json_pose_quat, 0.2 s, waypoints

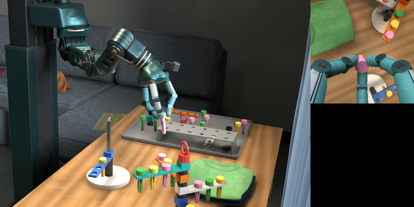R 608 -437 249, 38 -24 -89, -73 -67 -13, 18, tips 0 -17 152, 14 8 152, -16 9 152. Base. Camera 965 -1640 702, -28 90 -32, 95 31 5
{"arm": {"position": [0.608, -0.437, 0.249], "rotation": [0.033, 0.885, -0.405, 0.228], "gripper": 0.018, "thumb": [0.000, -0.017, 0.152], "index": [0.014, 0.008, 0.152], "middle": [-0.016, 0.009, 0.152]}, "base": [0.000, 0.000, 0.000]}

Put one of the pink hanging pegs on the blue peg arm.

{"arm": {"position": [0.565, -0.471, 0.233], "rotation": [0.028, 0.874, -0.444, 0.194], "gripper": 0.003, "thumb": [0.000, -0.009, 0.148], "index": [0.005, 0.003, 0.147], "middle": [-0.006, 0.002, 0.146]}}
